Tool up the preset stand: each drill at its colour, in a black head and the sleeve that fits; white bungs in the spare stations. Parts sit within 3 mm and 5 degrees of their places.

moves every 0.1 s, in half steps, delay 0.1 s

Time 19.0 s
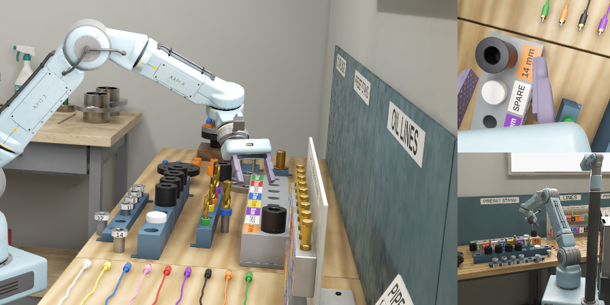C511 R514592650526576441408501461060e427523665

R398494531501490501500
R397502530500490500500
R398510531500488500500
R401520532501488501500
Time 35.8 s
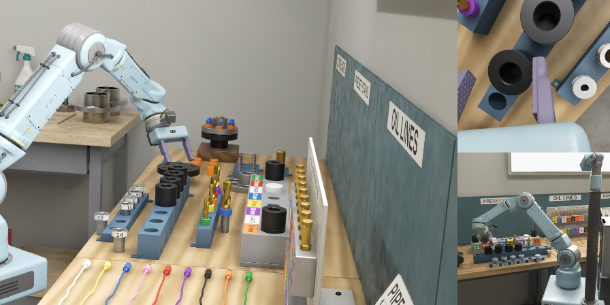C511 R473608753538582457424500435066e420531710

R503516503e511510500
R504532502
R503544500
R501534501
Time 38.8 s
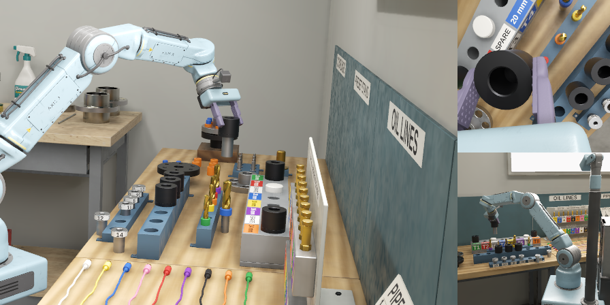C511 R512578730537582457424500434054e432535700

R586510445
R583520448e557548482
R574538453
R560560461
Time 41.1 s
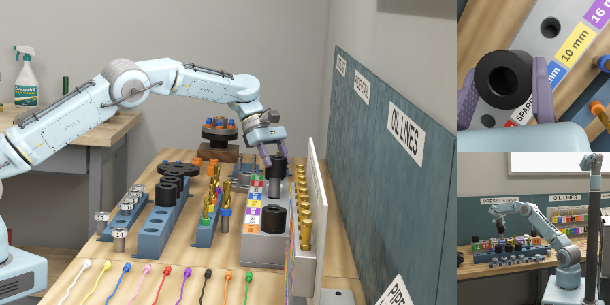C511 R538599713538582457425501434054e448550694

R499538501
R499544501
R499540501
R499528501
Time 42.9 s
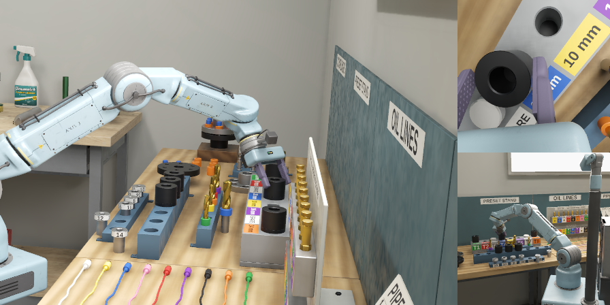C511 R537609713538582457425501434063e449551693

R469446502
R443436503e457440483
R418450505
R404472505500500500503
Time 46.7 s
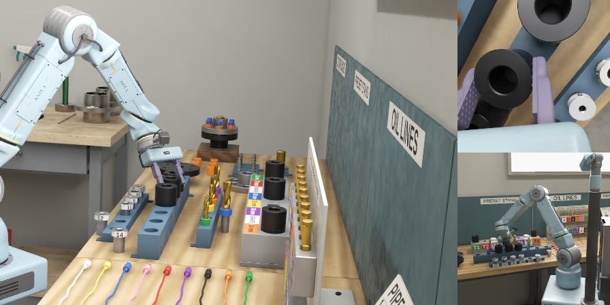C511 R472613718537582456424499435054e416520689

R501396501
R510388496
R523394487
R544412473
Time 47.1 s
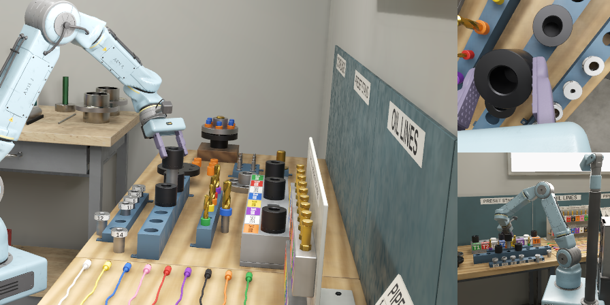C511 R474592717537582457424499435054e406515684

R562426461
R577446453e521504478
R581460449
R586472448
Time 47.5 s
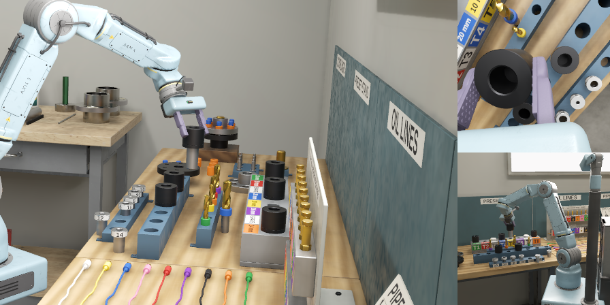C511 R490580707537582457424499435054e410515679

R588478448
R587486447
R588492445
R587498447
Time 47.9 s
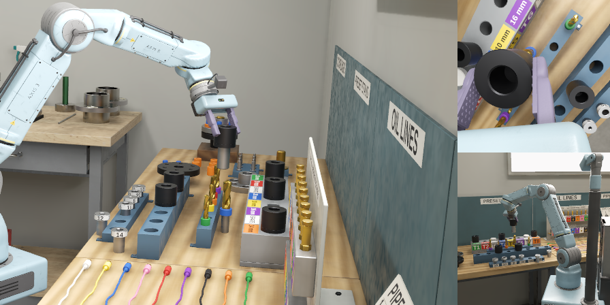C511 R509577695537582457424499435054e421520678

R587506447
R586516448
R580528451e563544480
R567550460e559544481
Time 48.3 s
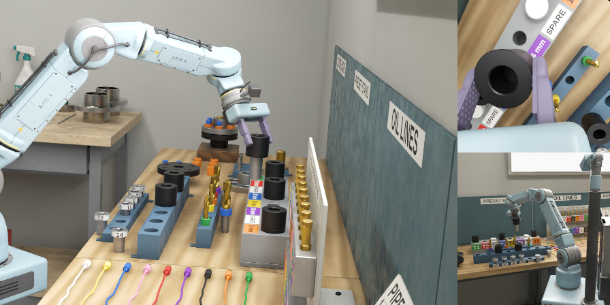C511 R529582683537582456424499435054e435529675

R549564471
R526558487
R510542496
R499518501
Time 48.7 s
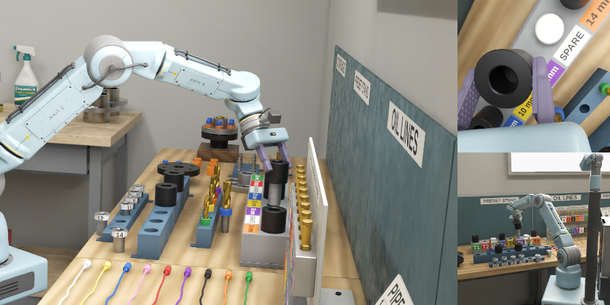C511 R536595678537582456424499435054e442536673

hold
R497494503
hold
hold
hold
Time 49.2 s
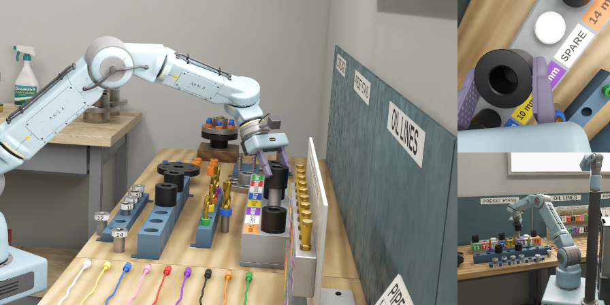C511 R536596678537582456424500435054e442536673

R497500503503500497500
R497506503
R497510500
R497514500
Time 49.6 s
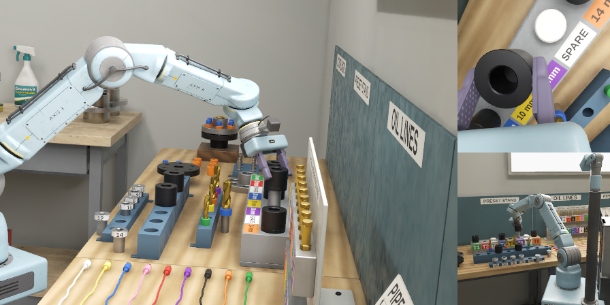C511 R536598678538582457424501435054e442536673

R499526501
R499538501
R499544501
R499542501
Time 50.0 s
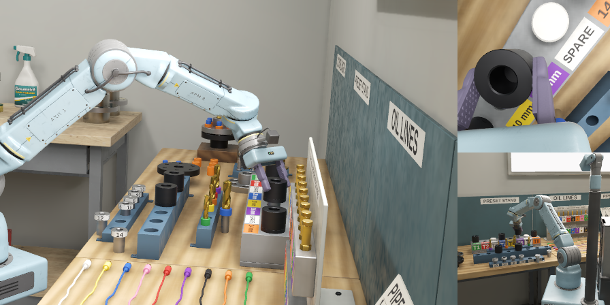C511 R536607678538582457424500435054e444538673

R499528501
R499514501
R499500501500500497500
hold
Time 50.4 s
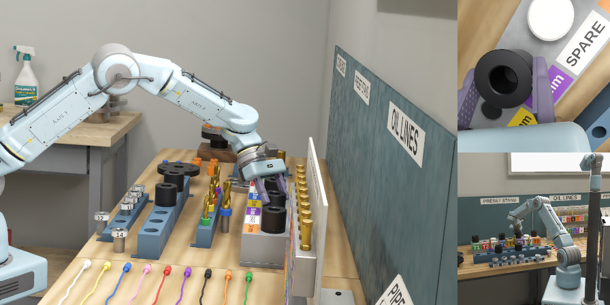C511 R536612678538582457424501435054e446540673

hold
R500502500500500500510
R500502500500500500509
hold
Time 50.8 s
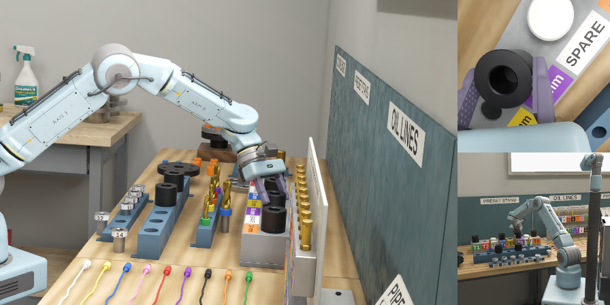C511 R536612678538582457424500435062e446540674

hold
R500500500
R497496497
R496488496
R496474498
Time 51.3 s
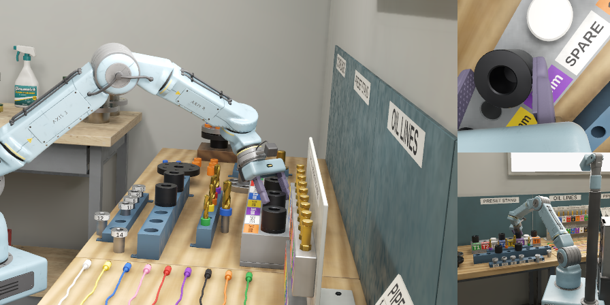C511 R535611678538582457424501435063e445539673

R491460502
R468444510
R441438519500500500503
R418452527e435444497
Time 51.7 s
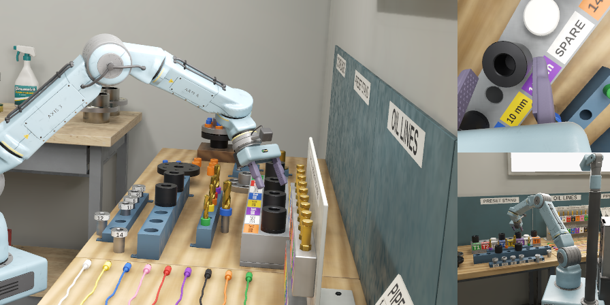C511 R528600680538582457424501434065e437531673

R404472532e431446499
R397488533e429450503
R395496534
R395502534
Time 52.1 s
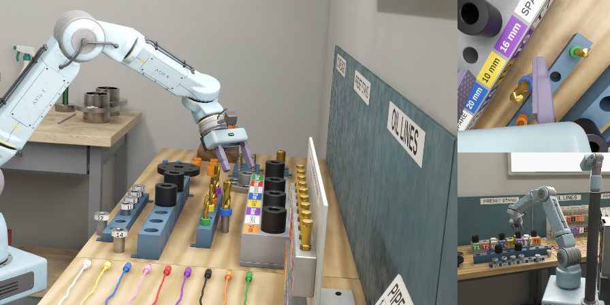C511 R507596687538582457425501434066e422520674

R395508534
R395514534
R398518534
R402528533
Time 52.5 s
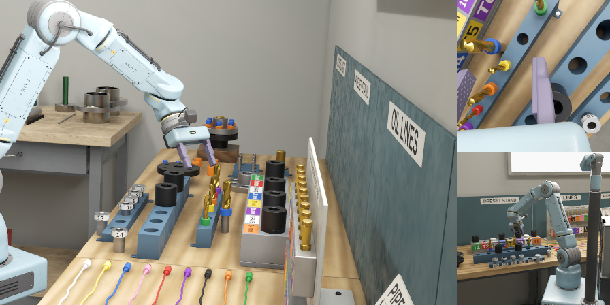C511 R484598695538582457425501434066e408514676

R413538529
R441544519
R468540510
R490526504
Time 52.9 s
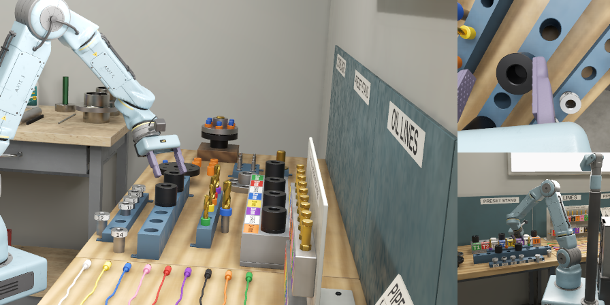C511 R470607699538582457424501435066e405513678

hold
R500500500
hold
R500500500500500500497
R501506501
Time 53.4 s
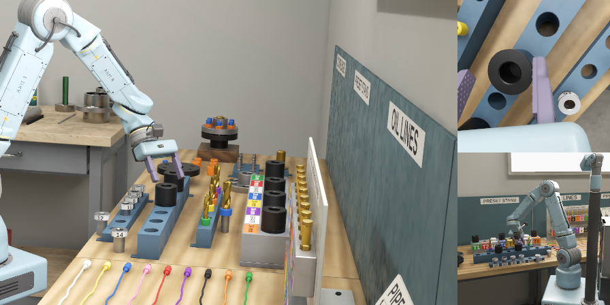C511 R470608699538582457424500435065e406513679

R504516502
R504532502
R501544501e534514507
R501534501
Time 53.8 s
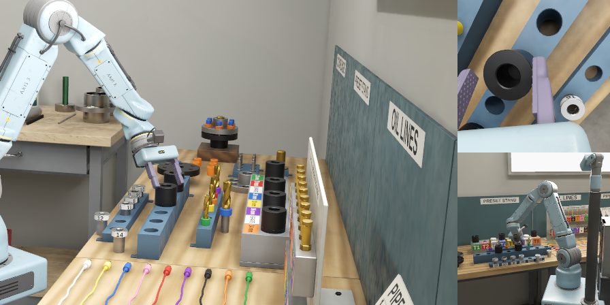C511 R470614700538582457424500435063e411516680

R504516502
hold
hold
R501500501500500500460
R501500501500500500460
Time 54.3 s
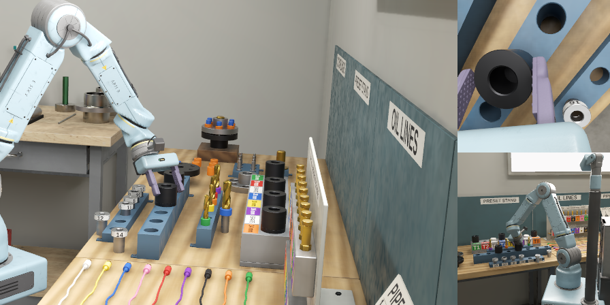C511 R471617700538582457424500435063e412516681

R501500501500500500460
R501500501500500500460
R501500501500500500490
R501500501500500500490
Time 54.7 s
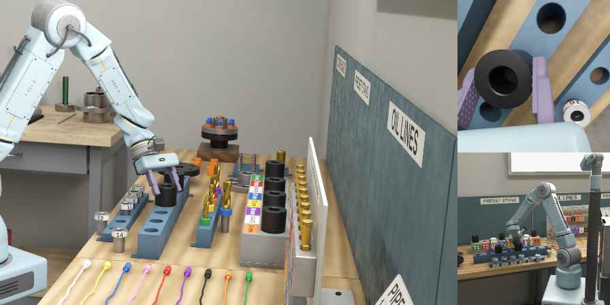C511 R471617700538582457424500435054e412516681

R501496501500500500490
R501480501
R501458501
R500424500
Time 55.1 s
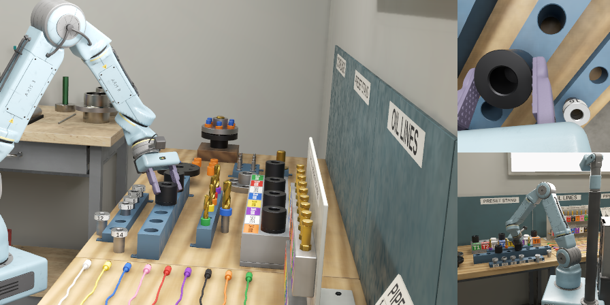C511 R471613700537582456424499435054e410515680

R500394503
R513382502
R528390498
R555408495
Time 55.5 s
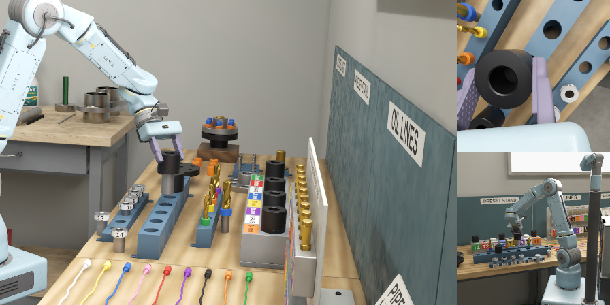C511 R474591700537582457424499435054e400511676

R578426496
R592448497
R601462494
R605474493e575532504
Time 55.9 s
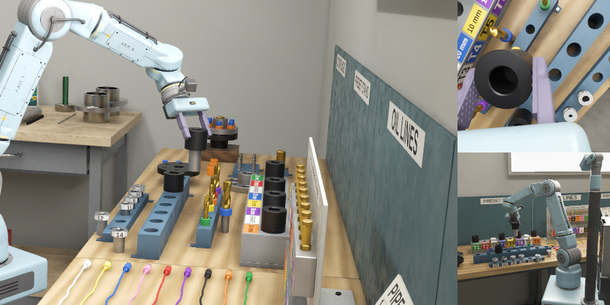C511 R493579699537582456424499435054e409514677

R608484496
R608494496
R605500496
R604512494
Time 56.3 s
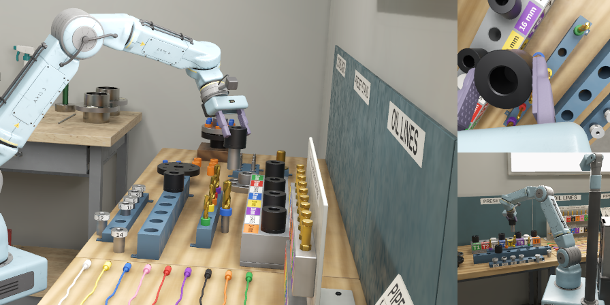C511 R517578697537582456424499435054e428525680

R601526494
R582550498
R559566500
R534560501
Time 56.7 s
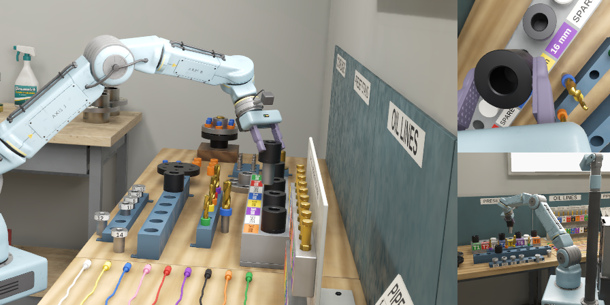C511 R535589696537582456424499435054e443539683

R513544502
R499518501
hold
hold
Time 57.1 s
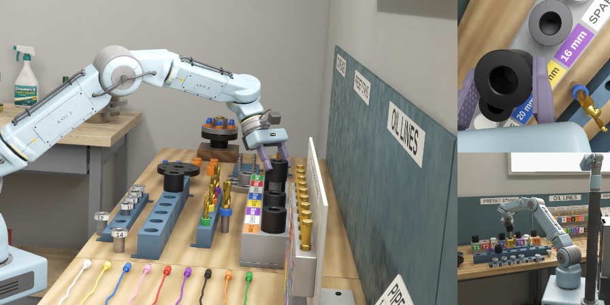C511 R537596696537582456424499435054e445541683

R499494501503500497500
hold
R499494501
hold
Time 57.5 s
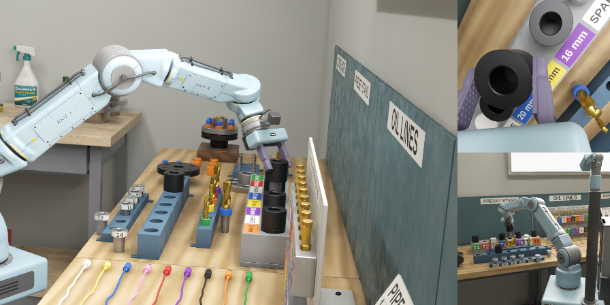C511 R537596696537582457424500435054e445541683

R499498501
R497506500
R497512500
R499514501
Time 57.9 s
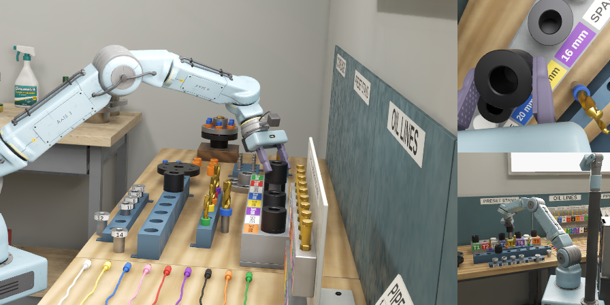C511 R537598696538582457424500435054e445541683

R499526501
R499540501e510510493
R499544501
R499538501
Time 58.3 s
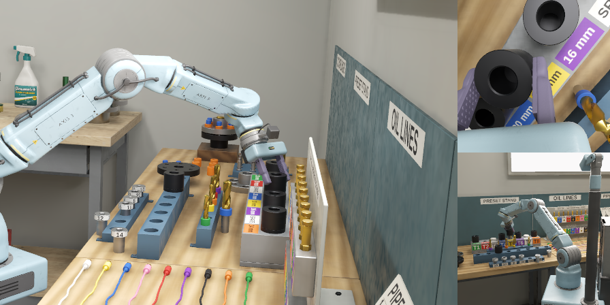C511 R537607696537582457424500435054e447544682

R499528501
R499516501
hold
hold
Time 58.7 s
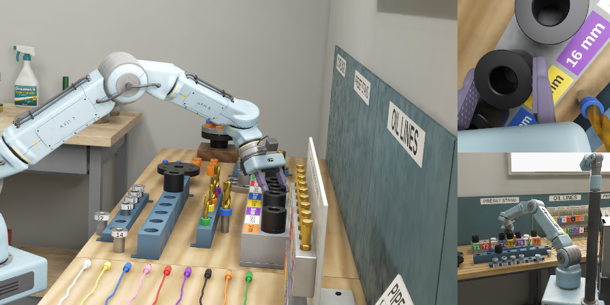C511 R537612696538582457424500435054e448545682

R500502500500500500510
R500502500500500500509
hold
hold
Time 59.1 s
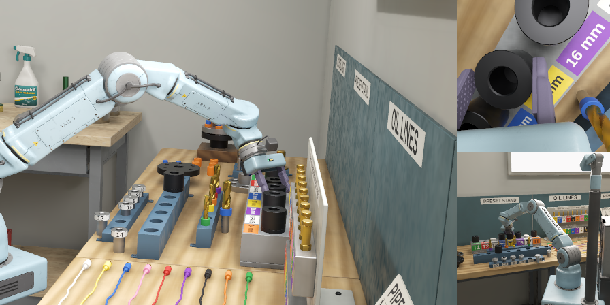C511 R537612696538582457424500435063e448545683

hold
R499496499
R494490497
R496478498
R496464501
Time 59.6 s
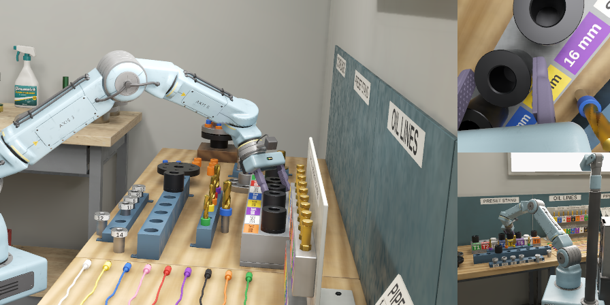C511 R536609695538582457424501435063e447544682

R481450512497494497500
R461442525496486493500
R440452539495480491500
R427472545493478490503
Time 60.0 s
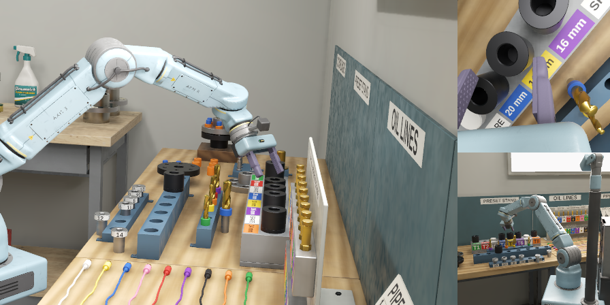C511 R528599701545579459431502428063e438534683

R420486549495476488500e435446500
R417494552495476488500e441454500
R419502551492476488500
R419508553492474488500
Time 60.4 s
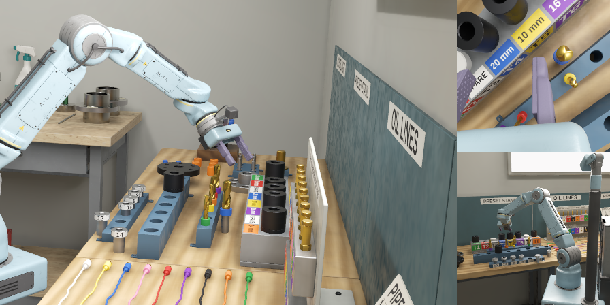C511 R511597712559572464445503416066e424523684

R419510553492474488500
R420512552493476490500
R420514552495476488500
R420516552493476487500
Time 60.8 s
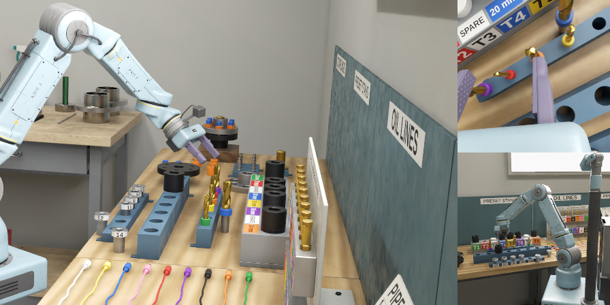C511 R493600724572564473463503407066e413518687

R422522551493476490500e475494517
R429528547493478490500
R452530531496484493500
R474530519497492497500
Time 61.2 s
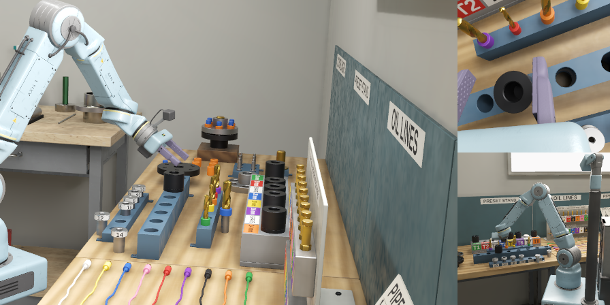C511 R478605733580557483479501402066e409518692

R491518505
hold
hold
hold
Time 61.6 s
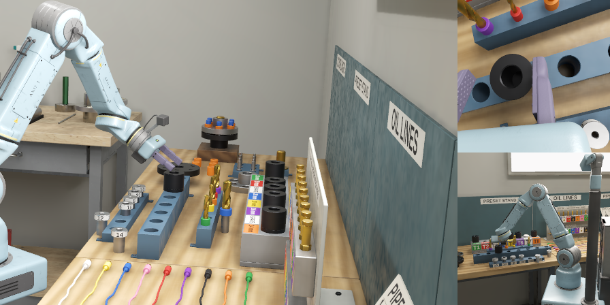C511 R477607734580557483479500402066e410519693

hold
hold
R501502499
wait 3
R501506501500500500497
R501516504
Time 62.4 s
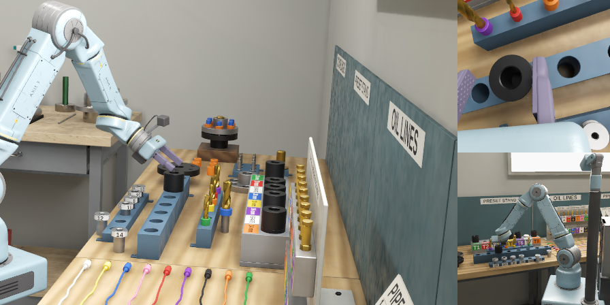C511 R477608734580557483479500402066e410519694

R501532504
R500544503500498500500
R500534503
R501516504
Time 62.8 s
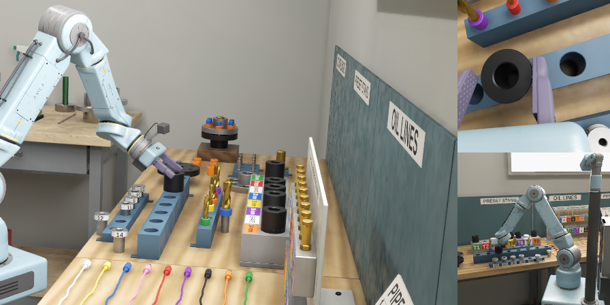C511 R477615735580557484480500402063e414522697

hold
R501502501
R501500501500500500460
R501500501500500500460
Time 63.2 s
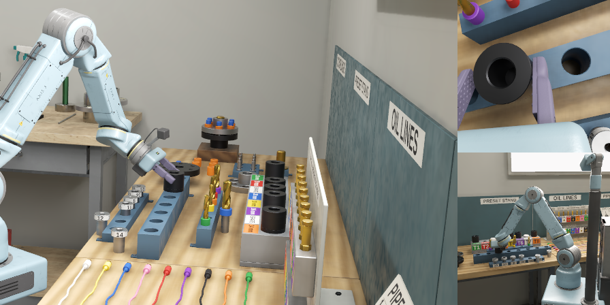C511 R477616735580557484480500402063e415523698

R501500501500500500460
R500500500500500500460
R500498500500500500490
R500482500500500500490
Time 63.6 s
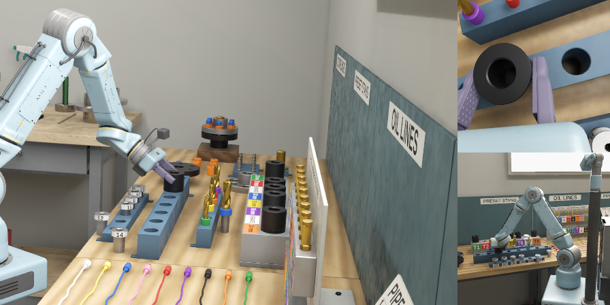C511 R477616735580557483480500402053e415523698

R499460501500500500490
R499426501
R499398501503500497500
R510390502503496497500
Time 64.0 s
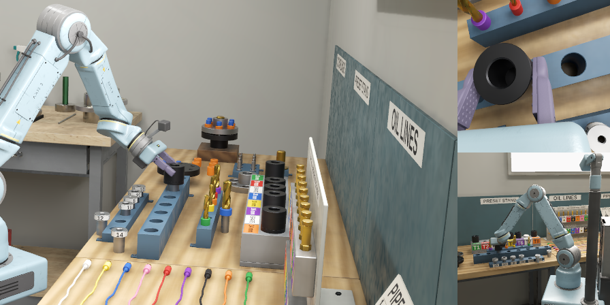C511 R477606735580558483480499402053e407517692

R524398505503492497500e468476456
R549412509501486499500e489488464
R570424514501480499500e502496476
R584442517503474497500
